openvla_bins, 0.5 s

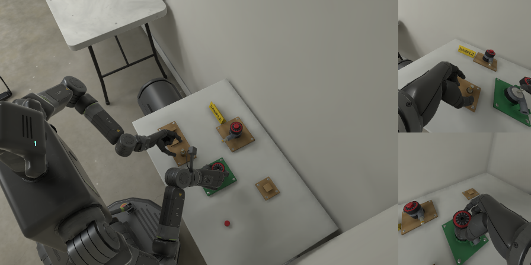R 75 146 1286, 24 -14 96, 94 30 -19, 33, tips 15 13 124, 15 77 125, 6 45 62, -10 42 56, -22 42 51. L -95 61 1373, 73 52 44, -33 83 -44, 34, tips 15 -13 124, 15 -81 126, 6 -44 74, -10 -40 66, -21 -39 59. Base. Camera 1303, -2 -47 -88

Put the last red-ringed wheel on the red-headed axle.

125 127 129 127 128 126 47 128 128 128 128 128 128 128 128 128 128 128 128 128 128 128 126 126 129 127 129 129 92 128 128 128 128 128 128 128 128 128 128 128 128 128 128 128 128 128 128
